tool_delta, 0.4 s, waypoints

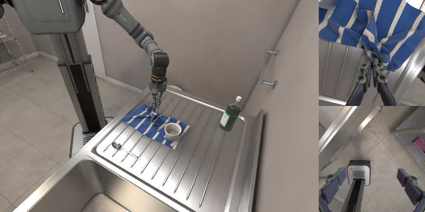R -540 400 279, 0 100 0, -96 0 -28, 106. L 13 555 629, -2 100 -8, -99 -1 13, 2. Camera 601, 3 67 75, 100 -5 0

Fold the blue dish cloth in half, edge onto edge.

R501500501500500500500 L504516472502504479498
